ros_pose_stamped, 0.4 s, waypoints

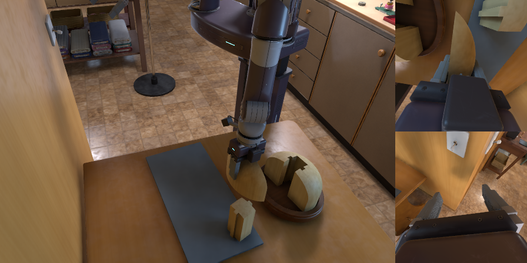R 416 -371 408, 83 4 -55, 26 -91 32, 94. L 389 399 131, 6 -1 -100, 98 -18 6, 50. Base. Camera 878 796 816, -47 -59 -65, -78 62 1
right_pose: {position: {x: 0.4163, y: -0.3711, z: 0.4082}, orientation: {x: 0.860, y: 0.192, z: 0.466, w: 0.080}}
right_gripper: {position: 0.0940}
left_pose: {position: {x: 0.3886, y: 0.3987, z: 0.1309}, orientation: {x: 0.767, y: 0.641, z: 0.020, w: 0.023}}
left_gripper: {position: 0.0504}
base: {forward: 0.0000, left: 0.0000, turn_left: 0.000}

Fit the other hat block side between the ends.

right_pose: {position: {x: 0.4160, y: -0.3708, z: 0.4083}, orientation: {x: 0.860, y: 0.192, z: 0.466, w: 0.080}}
left_pose: {position: {x: 0.3374, y: 0.4716, z: 0.1224}, orientation: {x: 0.754, y: 0.657, z: 0.020, w: 0.020}}
left_gripper: {position: 0.0364}
base: {forward: 0.0000, left: 0.0002, turn_left: 0.000}
